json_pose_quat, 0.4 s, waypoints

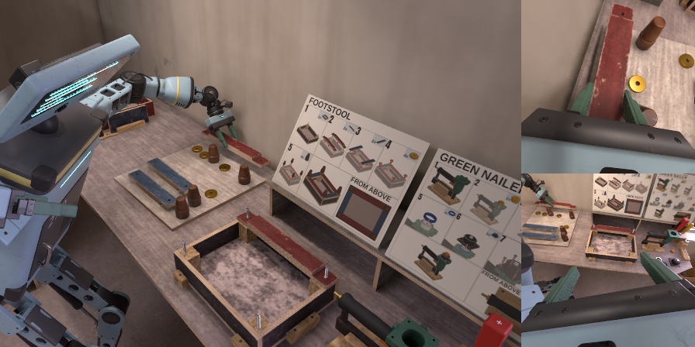R 293 -303 464, 59 59 -56, 80 -53 28, 110. L 464 641 87, 47 -43 -77, -68 -74 -1, 50. Base. Camera 713 -876 923, -7 84 -54, 100 8 -1
{"right": {"position": [0.293, -0.303, 0.464], "rotation": [0.102, -0.745, -0.474, -0.458], "gripper": 0.110}, "left": {"position": [0.464, 0.641, 0.087], "rotation": [0.120, 0.877, -0.343, 0.316], "gripper": 0.050}, "base": [0.000, 0.000, 0.000]}

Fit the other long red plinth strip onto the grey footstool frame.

{"left": {"position": [0.441, 0.580, 0.140], "rotation": [0.124, 0.876, -0.341, 0.317], "gripper": 0.041}}
